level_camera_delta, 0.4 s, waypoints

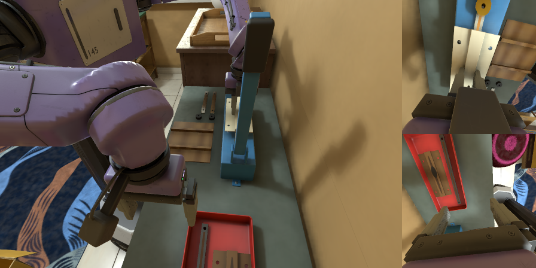R -81 328 170, 0 100 0, -99 0 12, 94. L 108 409 560, 0 100 0, -99 0 12, 23. Base. Camera 524, -3 67 74, 100 4 0

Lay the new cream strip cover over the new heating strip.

R500500500 L499507500500500500491 B500500500
